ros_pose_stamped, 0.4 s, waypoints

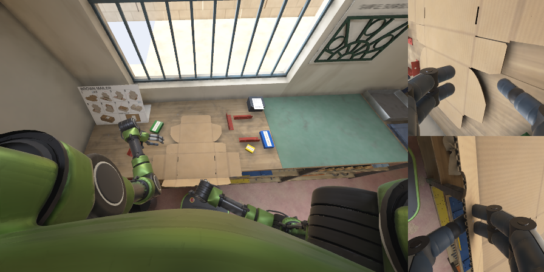R 231 27 50, 56 9 -83, 81 15 56, 0, tips 0 -12 144, 12 2 146, -12 2 145. L 442 355 124, 11 -66 -74, -14 73 -67, 50, tips 0 34 146, 12 -33 146, -12 -33 146. Base. Camera 95 9 948, 46 6 -88, 12 -99 0
right_pose: {position: {x: 0.2314, y: 0.0272, z: 0.0497}, orientation: {x: 0.612, y: 0.733, z: 0.224, w: 0.193}}
right_gripper: {position: 0.0000}
right_thumb: {thumb_x: 0.0000, thumb_y: -0.0121, thumb_z: 0.1440}
right_index: {index_x: 0.0115, index_y: 0.0023, index_z: 0.1456}
right_middle: {middle_x: -0.0115, middle_y: 0.0019, middle_z: 0.1452}
left_pose: {position: {x: 0.4419, y: 0.3549, z: 0.1238}, orientation: {x: -0.086, y: 0.929, z: -0.359, w: 0.029}}
left_gripper: {position: 0.0500}
left_thumb: {thumb_x: 0.0000, thumb_y: 0.0345, thumb_z: 0.1458}
left_index: {index_x: 0.0115, index_y: -0.0327, index_z: 0.1464}
left_middle: {middle_x: -0.0115, middle_y: -0.0327, middle_z: 0.1464}
base: {forward: 0.0000, left: 0.0000, turn_left: 0.000}

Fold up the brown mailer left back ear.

right_pose: {position: {x: 0.2271, y: 0.0259, z: 0.0409}, orientation: {x: 0.609, y: 0.729, z: 0.239, w: 0.202}}
right_thumb: {thumb_x: 0.0000, thumb_y: 0.0096, thumb_z: 0.1321}
right_index: {index_x: 0.0115, index_y: -0.0166, index_z: 0.1352}
right_middle: {middle_x: -0.0115, middle_y: -0.0157, middle_z: 0.1351}
left_pose: {position: {x: 0.4360, y: 0.3460, z: 0.0694}, orientation: {x: -0.086, y: 0.929, z: -0.359, w: 0.028}}
left_gripper: {position: 0.0507}
left_thumb: {thumb_x: 0.0000, thumb_y: 0.0350, thumb_z: 0.1455}
left_index: {index_x: 0.0115, index_y: -0.0334, index_z: 0.1463}
left_middle: {middle_x: -0.0115, middle_y: -0.0334, middle_z: 0.1463}
base: {forward: 0.0000, left: 0.0001, turn_left: 0.000}
